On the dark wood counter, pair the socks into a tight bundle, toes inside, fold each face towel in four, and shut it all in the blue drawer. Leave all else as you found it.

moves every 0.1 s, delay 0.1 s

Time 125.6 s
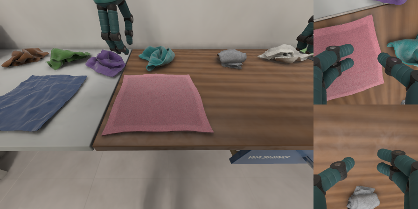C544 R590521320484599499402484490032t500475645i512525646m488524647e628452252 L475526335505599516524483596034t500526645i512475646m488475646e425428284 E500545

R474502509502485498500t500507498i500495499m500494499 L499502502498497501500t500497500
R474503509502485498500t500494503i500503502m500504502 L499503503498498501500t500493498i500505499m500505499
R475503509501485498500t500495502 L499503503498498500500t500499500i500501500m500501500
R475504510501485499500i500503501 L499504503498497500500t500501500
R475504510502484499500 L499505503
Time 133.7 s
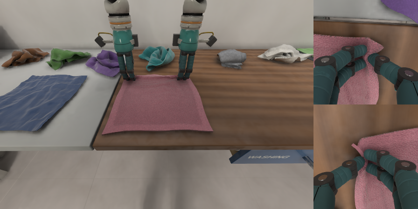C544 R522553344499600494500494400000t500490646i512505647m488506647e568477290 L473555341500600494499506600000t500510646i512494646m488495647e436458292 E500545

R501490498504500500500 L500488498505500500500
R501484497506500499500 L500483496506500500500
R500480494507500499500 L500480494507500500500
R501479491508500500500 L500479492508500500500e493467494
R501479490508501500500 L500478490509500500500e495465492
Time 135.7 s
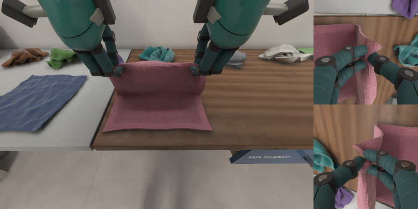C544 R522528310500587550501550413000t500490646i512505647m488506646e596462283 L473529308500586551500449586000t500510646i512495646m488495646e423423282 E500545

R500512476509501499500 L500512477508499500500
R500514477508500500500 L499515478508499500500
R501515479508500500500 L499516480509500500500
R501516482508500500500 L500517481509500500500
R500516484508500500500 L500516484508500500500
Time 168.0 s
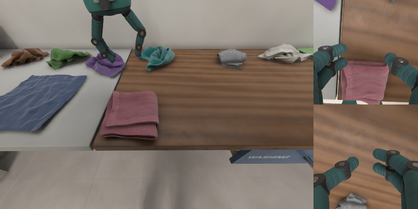C544 R594523309500600500406500465020t500481645i512519647m488518646e630448245 L478530332506599515599492510055t500536645i512464647m488465647e412460288 E500545

L516506527506503505500
L515507527506502505500
L514509527504502503500
L512511527503503502500
L509513524502503501500
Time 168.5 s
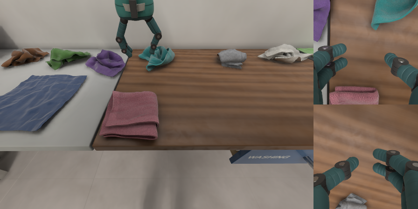C544 R594523309500600500406500465020t500481645i512519647m488518646e630448245 L486533346500597523600499506055t500536645i512464647m488465647e425462291 E500545

L507514521501502501500
L506513518500502500500
L505512514500502500500
L503509510
L502506507
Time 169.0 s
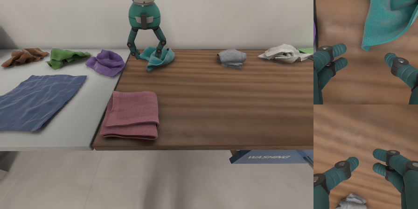C544 R594523309500600500406500465020t500481645i512519647m488518646e630448245 L490541358500597524600500501055t500536645i512464647m488465647e439469292 E500545

hold
hold
hold
hold
L499501501
L499503501
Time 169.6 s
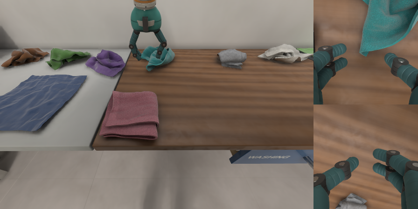C544 R594523309500600500406500465020t500481645i512519647m488518646e630448245 L490542359500597524600500501055t500536645i512464647m488465647e440469292 E500545

L500505500
L500505500
L500505501
L499506501
L499506500500501500500
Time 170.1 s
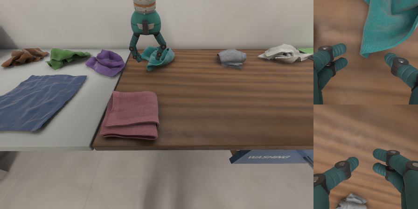C544 R594523309500600500406500465020t500481645i512519647m488518646e630448245 L490544359500597524600500501055t500536645i512464647m488465647e441471292 E500545

L500506500
L500505500
L500505501
L499505501
L499506500
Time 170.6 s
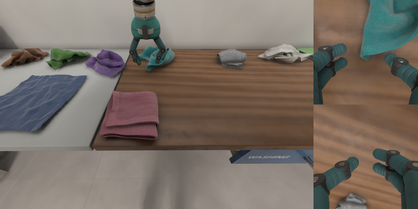C544 R594523309500600500406500465020t500481645i512519647m488518646e630448245 L490547360500597524600500500055t500536645i512464647m488465647e441473291 E500545

L499506500
L500506501
L500506501
L499506500
L499505500
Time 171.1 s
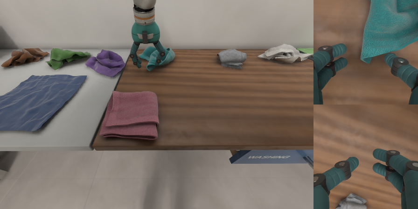C544 R594523309500600500406500465020t500481645i512519647m488518646e630448245 L489550360500597524600500500055t500536645i512464647m488465647e442474291 E500545

L500505501
L500505501
L500505500
L499503500
hold
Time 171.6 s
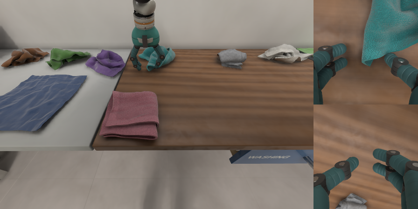C544 R594523309500600500406500465020t500481645i512519647m488518646e630448245 L489553360500597524600500500055t500536645i512464647m488465647e443476291 E500545

hold
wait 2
Lt500495500i500505500m500505500
hold
Lt500495500i500505500m500505500
Lt500495500i500506500m500506500
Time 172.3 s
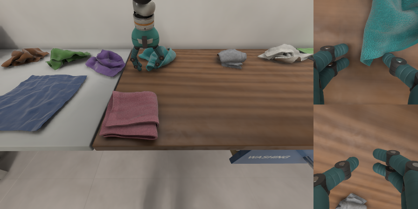C544 R594523309500600500406500465020t500481645i512519647m488518646e630448245 L489553360500597524600500500048t500533645i512468647m488468647e443476291 E500545

Lt500495500i500506500m500506500
Lt500495500i500506500m500506500
Lt500495500i500506500m500506500
Lt500495500i500506500m500506500
Lt500495500i500506500m500506500
